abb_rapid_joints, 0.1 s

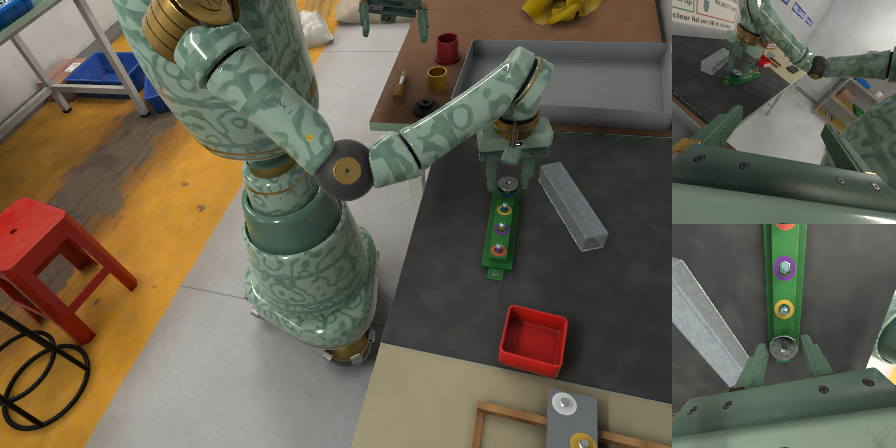R joints 48 25 -36 82 90 -132 165, 528 -245 44, -1 -1 -100, -100 -3 1, 47. L joints 53 62 -75 132 121 -24 147, 334 48 199, 7 -96 -28, -94 -15 31, 110. Torso joints 346. Base. Camera 398 -884 682, -20 64 -74, 98 10 -18
T_ROB_R: MoveAbsJ [47.9,25.5,-36.1,81.6,89.9,-132.1,165.2], vmax, fine, tool0;
T_ROB_R: g_MoveTo 46.6;
T_ROB_L: MoveAbsJ [53.5,62.0,-74.8,131.8,120.9,-24.3,147.3], vmax, fine, tool0;
T_ROB_L: g_MoveTo 110.0;
Set_torso [346.0];
Set_base [0.0,0.0,0.0];

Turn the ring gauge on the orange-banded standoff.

T_ROB_R: MoveAbsJ [47.9,25.4,-36.2,81.6,89.7,-132.0,165.9], vmax, fine, tool0;
Set_base [0.1,-0.1,0.0];
